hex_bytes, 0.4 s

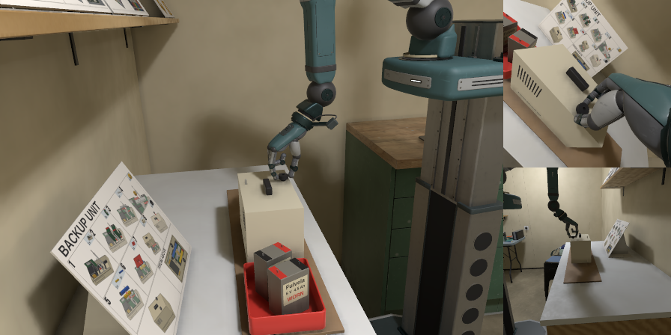R 67 399 1020, 0 100 0, -96 0 -27, 14, tips 16 27 125, 15 69 125, 7 45 69. Camera 587, -2 35 94, 100 5 0

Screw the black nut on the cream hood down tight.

7FF800800800800800FA174F88280A8B278A80A800800800
